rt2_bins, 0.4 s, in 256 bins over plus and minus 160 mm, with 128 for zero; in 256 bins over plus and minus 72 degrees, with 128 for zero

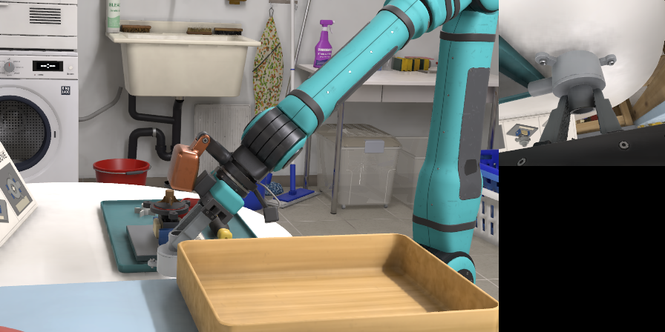R 618 156 796, 67 -5 -74, 8 100 -1, 31. Camera 874 1430 1217, -27 -94 -22, -96 27 5

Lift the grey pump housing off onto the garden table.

0 129 130 113 128 128 128 255
